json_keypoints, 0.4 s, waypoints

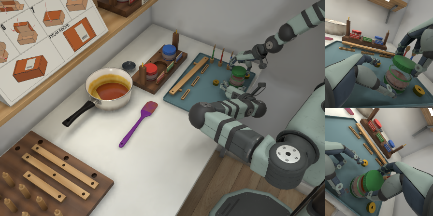R 448 -235 89, 0 -1 -100, 98 19 0, 56, tips 13 5 105, 20 74 105, 5 74 105, -9 36 47. L 432 -183 45, 40 -82 -40, -90 -44 -1, 81, tips 13 8 104, 20 -86 106, 5 -86 105, -8 -34 55. Base. Camera 61 754 971, 42 -50 -76, -74 -67 3
{"right": {"points": [448.4, -233.6, 208.9, 410.8, -241.8, 89.0, 485.7, -227.4, 88.8], "thumb": [12.6, 5.1, 104.5], "index": [20.2, 73.9, 105.4], "middle": [5.3, 73.9, 104.9], "ring": [-8.7, 35.6, 46.9]}, "left": {"points": [383.3, -84.2, 93.2, 386.5, -204.6, 43.9, 477.0, -160.8, 45.4], "thumb": [12.5, 8.1, 104.0], "index": [20.1, -85.5, 105.5], "middle": [5.5, -86.3, 105.2], "ring": [-8.5, -33.8, 55.2]}, "base": [0.0, 0.0, 0.000]}

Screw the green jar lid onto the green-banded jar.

{"right": {"points": [448.3, -233.5, 209.0, 417.8, -240.4, 89.1, 478.4, -228.7, 88.9], "thumb": [14.4, 35.1, 99.1], "index": [19.1, 57.9, 104.5], "middle": [5.2, 59.1, 102.7], "ring": [-8.6, 35.6, 46.8]}, "left": {"points": [388.4, -106.3, 87.7, 391.7, -227.0, 39.4, 482.3, -183.2, 40.6], "thumb": [12.5, 8.2, 104.3], "index": [20.2, -85.7, 105.6], "middle": [5.2, -85.6, 104.9], "ring": [-8.5, -33.8, 55.3]}}
